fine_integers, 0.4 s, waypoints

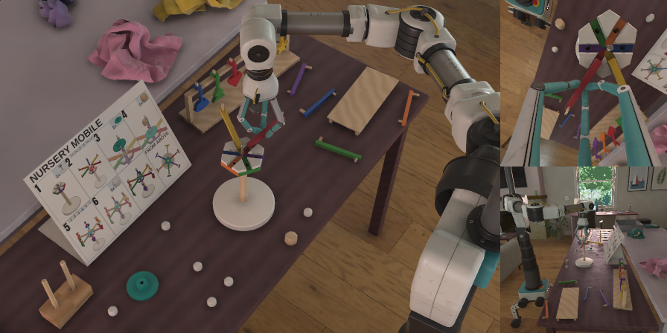R 555 -279 225, -5 -1 -100, 98 -17 -5, 6, tips 0 -13 198, 3 7 196, -4 7 196. Base. Camera -1 725 1574, 31 -52 -79, -86 -50 -1
55537,-27897,22478,-23859,-20085,702,570,0,-1253,19759,315,665,19581,-395,680,19608,0,0,0

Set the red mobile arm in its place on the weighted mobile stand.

55603,-27776,22306,-23782,-20129,646,4579,0,1754,18452,-2542,-1470,17779,2555,-1465,17754,5,-8,4
